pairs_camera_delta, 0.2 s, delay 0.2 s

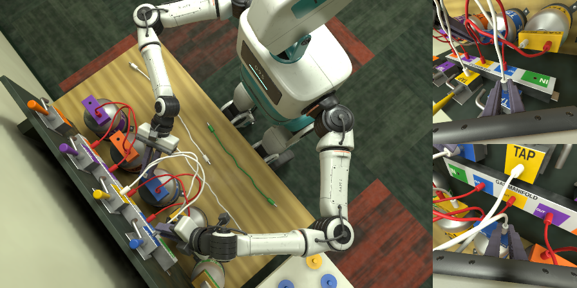R -237 99 1114, -34 82 46, -89 -43 11, 16. L -159 255 968, -68 5 73, 51 74 43, 15. Base. Camera 1354, 0 -23 -97

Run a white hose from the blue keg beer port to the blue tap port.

R: position x=+0 y=+6 z=+35 rotation rx=+1.9 ry=+0.0 rz=+0.0 grip=-16 | L: position x=-18 y=+18 z=-7 rotation rx=-0.4 ry=-0.6 rz=-0.8 grip=-15 | base forward=+0 left=+0 turn_left=+0.0
